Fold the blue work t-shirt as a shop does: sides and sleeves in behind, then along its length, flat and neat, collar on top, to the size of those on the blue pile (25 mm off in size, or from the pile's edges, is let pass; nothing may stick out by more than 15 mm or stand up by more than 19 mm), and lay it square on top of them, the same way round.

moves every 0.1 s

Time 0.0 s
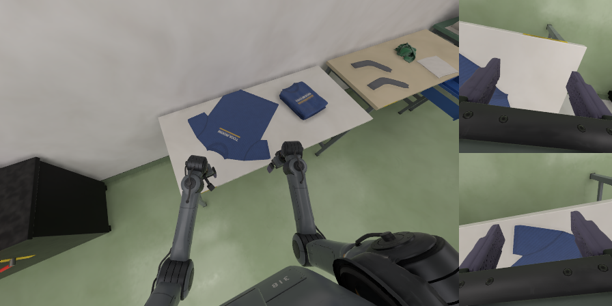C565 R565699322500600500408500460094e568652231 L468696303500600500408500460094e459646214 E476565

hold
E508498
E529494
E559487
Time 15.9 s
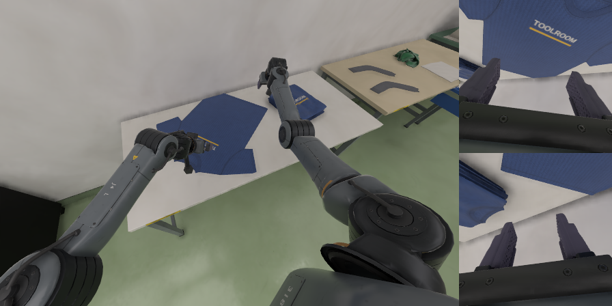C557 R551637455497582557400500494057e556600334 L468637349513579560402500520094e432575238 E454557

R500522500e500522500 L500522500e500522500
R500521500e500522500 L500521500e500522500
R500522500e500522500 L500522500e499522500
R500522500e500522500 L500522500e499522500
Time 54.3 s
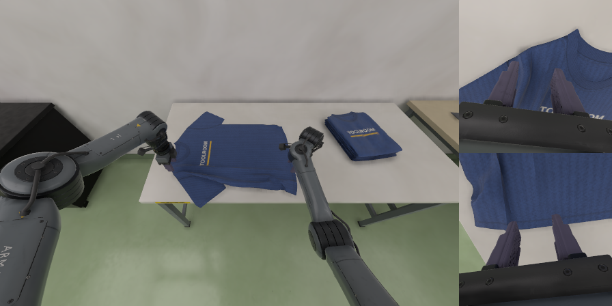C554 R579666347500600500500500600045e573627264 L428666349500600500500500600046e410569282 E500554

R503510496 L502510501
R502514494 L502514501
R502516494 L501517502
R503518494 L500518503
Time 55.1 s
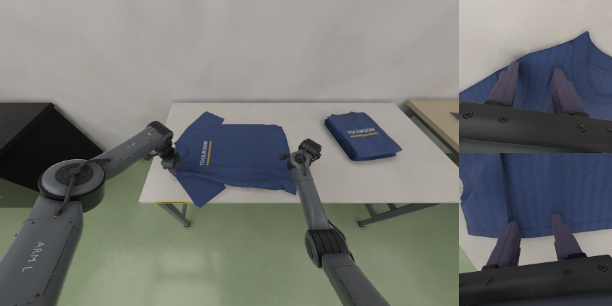C554 R581679343500600500500500600045e570632259 L429679351500600500500500600046e417579284 E500554

R500509499 L500508500
R500507500 L500506501
R500505500 L500505501
L500503500
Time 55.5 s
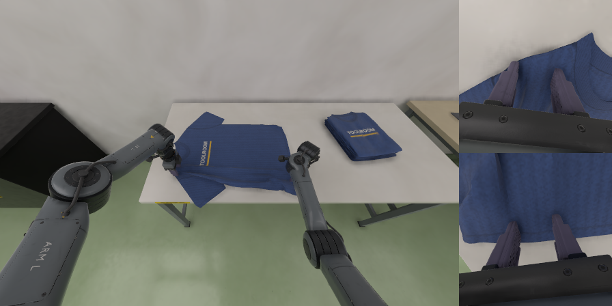C554 R581682343500600500500500600046e569633258 L429682351500600500500500600046e418581284 E500554

hold
hold
R500503499500500500490 L500502499500500501490
hold
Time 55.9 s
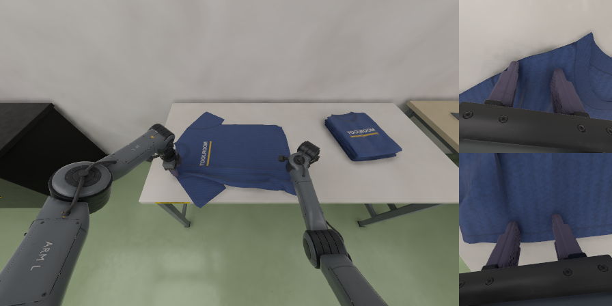C554 R581682343500600500500500600046e569633258 L429682351500600500500500600046e419581284 E500554

hold
hold
hold
hold
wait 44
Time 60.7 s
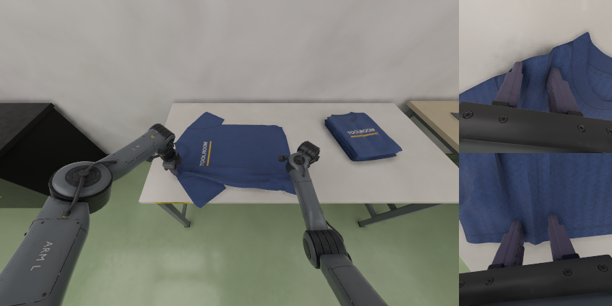C554 R581682343500600500500500600036e569633258 L429682351500600500500500600037e419581284 E500554

R500502499500500500490 L499502498499500500490
hold
L500502499500500500500
hold
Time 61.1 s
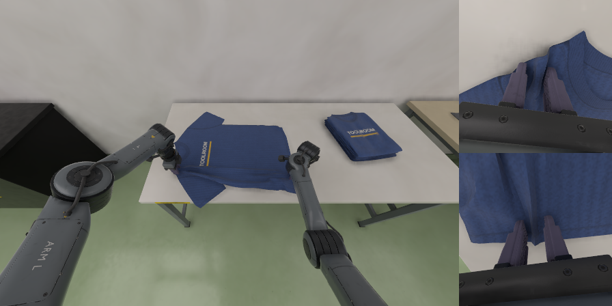C554 R581682343500600500500500600026e569633258 L430682351500600500500500600027e419581284 E500554

L499502498
L499502498500500500497
hold
hold
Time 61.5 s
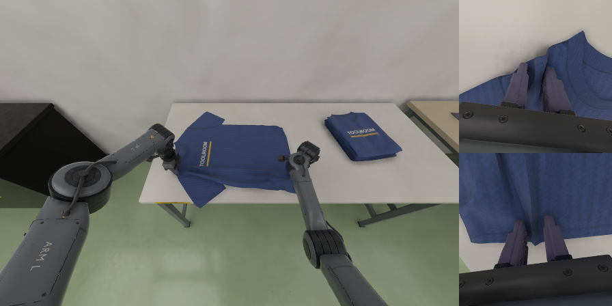C554 R581682343500600500500500600026e569633258 L429682351500600500500500600024e419581284 E500554

R500503498499501500490 L500502499500500500490
hold
R500503498500500500500
hold
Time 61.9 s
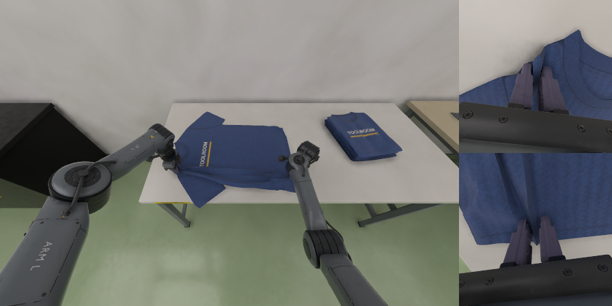C554 R581682343500600500500500600017e569632258 L429682351500600501500499600014e419581284 E500554

R500502498500500500497
hold
hold
R500503499499500500493 L499502498499500500493
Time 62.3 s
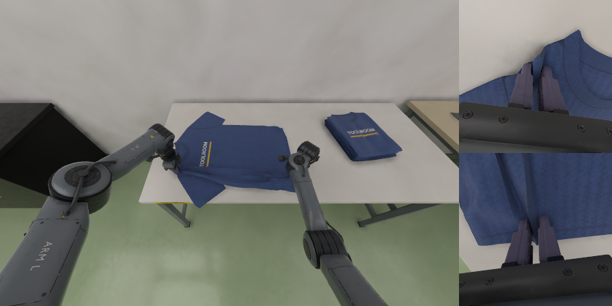C554 R581682343500600500500500600008e569633258 L429682351500600500500500600014e419581284 E500554

R500503499499500500493 L499502498499500500493
L500502498500500501493
hold
hold
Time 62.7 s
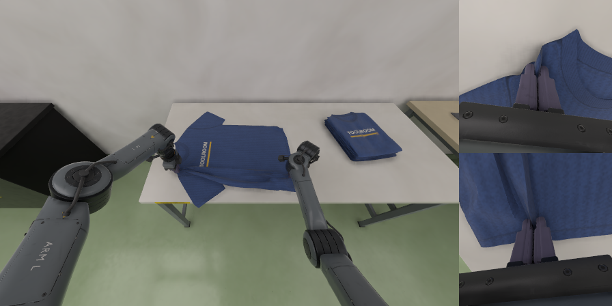C554 R581682343500600500500500600006e569632259 L430682351500600500500500600006e419581284 E500554

hold
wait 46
R500497499501500500500 L499497499501500500500
R500490501503500500500 L499490499502500500500
R500485503503500500500 L499485500503500500500
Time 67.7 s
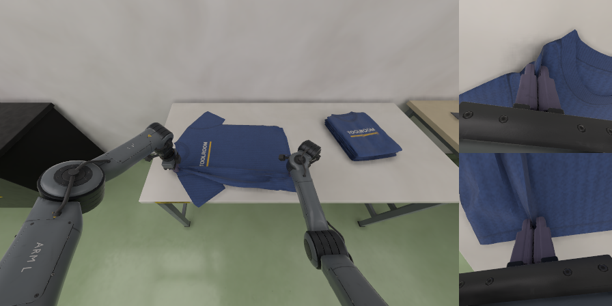C554 R581679343500600502500498600006e570633258 L429679351500600503500497600006e416579283 E500554

R501482505503500500500 L499482501503500500500
R501480506504500500500 L499480502503500500500
R501479505504500501500 L499479503504500500500
R501479506504500500500 L499479502504500500500
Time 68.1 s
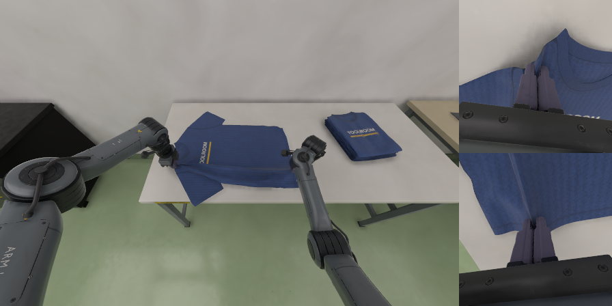C554 R582670346500600508500492600006e572632258 L429670352500600508500492600006e409573282 E500554

R501477507505500500500 L499477503504500500500e487482496
R500476508505500500500 L499476504505500500500
R501476508505500500500 L499475505505500500500
R501475509505500500500 L499475505505500500500
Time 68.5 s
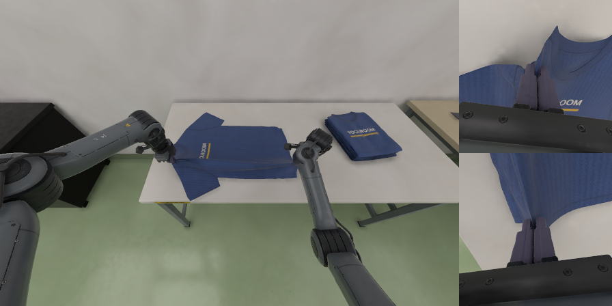C554 R582659349500599516500484599006e575631259 L429659354500599516500484599006e403566279 E500554

R501475510505500500500 L500475506505500500500
R500475511505500500500 L499475506505500500500
R500474512505500500500 L500474507505500500500
R500474512504500500500 L499474509504500500500
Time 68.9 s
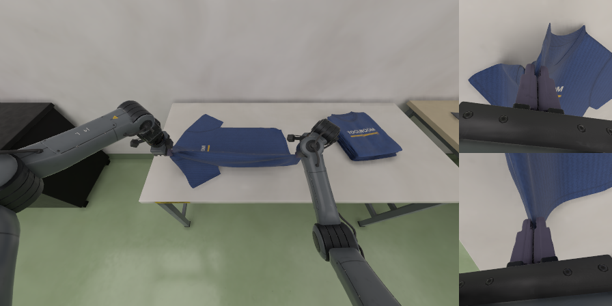C554 R582648354500597523500477597006e576627263 L429648356500597523500477597006e399560277 E500554

R501475513504500500500 L499475510504500500500
R501476514505500500500 L500475511505500500500
R500476514505500500495 L500476511505500500500
R500476514505500500500 L500477512505500500500
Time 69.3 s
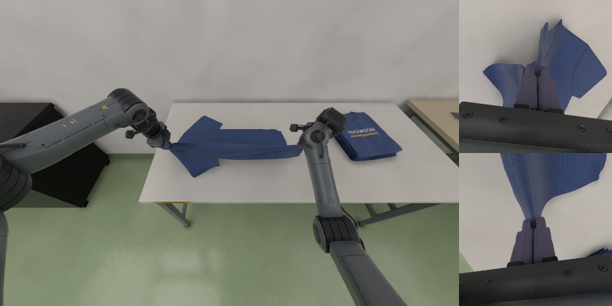C554 R582637360500595530500470595006e575622267 L429637361500595530500470595006e398556275 E500554

R500477515505500500500 L500477513504500500500e503488499
R500479514504500500500 L500478513504500500500e504488500
R500479514504500500500 L500479513504500500500
R500481514504500500500 L500481513504500500500
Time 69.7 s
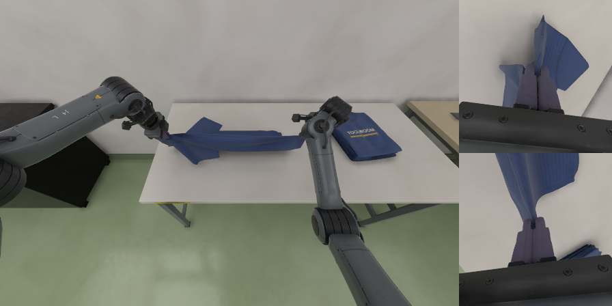C554 R582628366500593536500464593004e573617271 L429628367500593536500464593006e400552275 E500554

R500482514504500500500 L500482513504500500500
R500483513504500499500 L499484512504500500500
R501485511504500499500 L499485511503500500500
R500487510503500500500 L500486510503500500500
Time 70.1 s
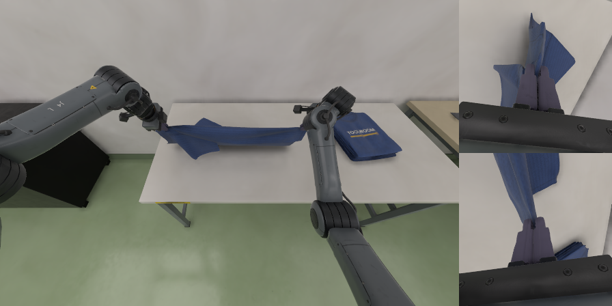C554 R582621372500591541500459591004e571612275 L428621372500591540500460591006e401550276 E500554

R500489509502500500500 L501488508503500500500
R500493506 L500493505
R500498502501500500500
hold
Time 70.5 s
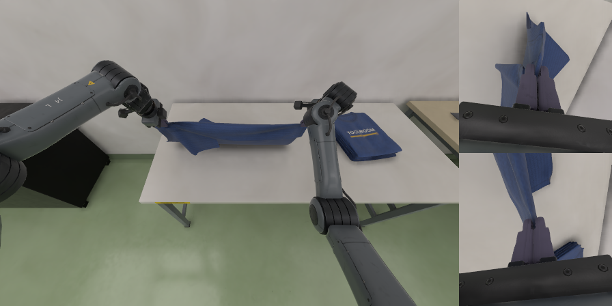C554 R582619374500591542500458591004e570609276 L429619374500591542500458591006e402549276 E500554

hold
hold
hold
hold
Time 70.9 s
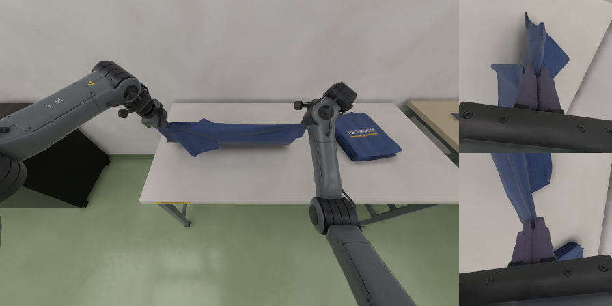C554 R582619374500591542500458591004e570610276 L429619374500591542500458591006e402549276 E500554

hold
hold
hold
hold
hold
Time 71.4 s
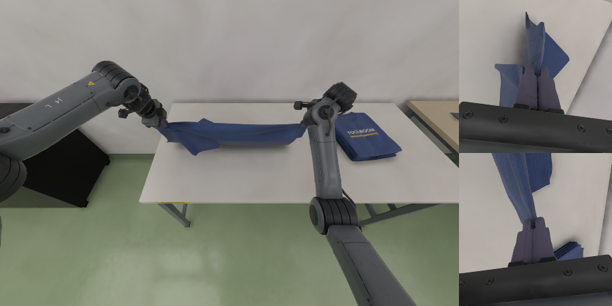C554 R582619374500591542500458591004e570610276 L429619374500591542500458591006e402549276 E500554

hold
hold
hold
hold
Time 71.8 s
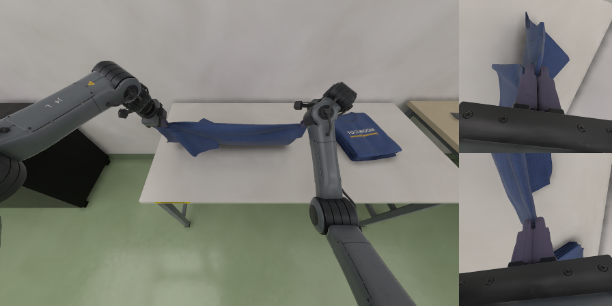C554 R582619374500591542500458591004e570610276 L429619374500591542500458591006e402549276 E500554

R501500506 L500500506
R501500511 L500500511
R500499514501500500500 L500500514501500500500
R499500515 L500500515
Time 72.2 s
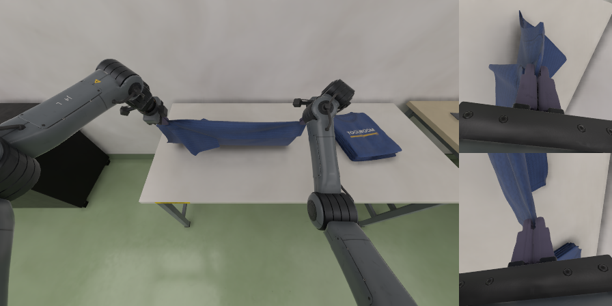C554 R582619379500590543500457590004e568606278 L428619379500590543500457590006e406550278 E500554

R500501515502501500500 L500501516501500500500
R500501516 L500501516
R500501516 L500501516502500500500
R500500516502500500500 L500500515
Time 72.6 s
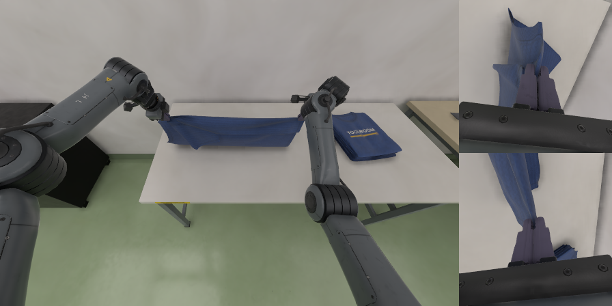C554 R582620385500590544500456590004e564600281 L428620386500590544500456590006e414552281 E500554

R500501514 L500502514
R501502512 L500502513502500501500
R501502510502500499500 L500502510
R500503507 L499503507
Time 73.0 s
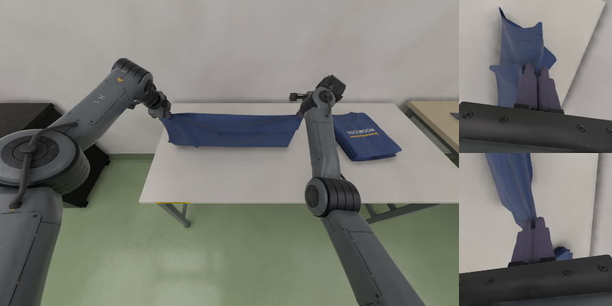C554 R582621390500589546500454589004e563594283 L428621391500589546500454589006e422555284 E500554

R499505504502500500500 L500505504501500500500
R500507502 L500507502502500500500
R500513499 L499512500
R500517498 L499517498
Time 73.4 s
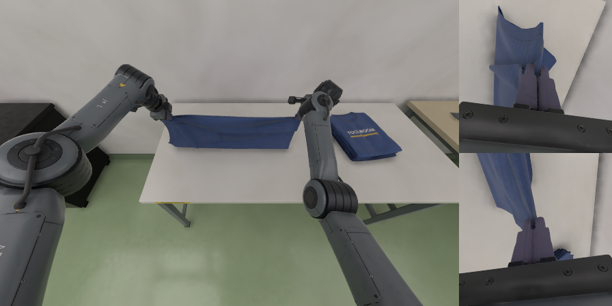C554 R582625391500588547500453588004e562596282 L428625391500588547500453588006e422558284 E500554

R500518498 L501519498
R500516497 L500516497
R500511496 L500511496
R500507494501500500500 L499506495
